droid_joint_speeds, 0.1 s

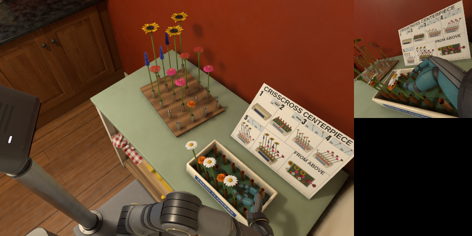R joints 51 26 -2 106 66 85 -55, 406 -143 161, -1 91 -40, 100 -3 -9, 10, tips 13 23 105, 13 55 105, 6 36 62. Torso joints 540. Base. Camera 47 -222 1017, 38 44 -81, 75 -66 -1

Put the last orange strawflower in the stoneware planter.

[-0.05, 0.19, 0.03, -0.47, -0.02, 0.13, 0.33, 0.86, 0.000, 0.000, 0.000, 0.000, 0.000, 0.000, 0.000, 0.000, 0.000, 0.000, 0.000, 0.000, 0.00]
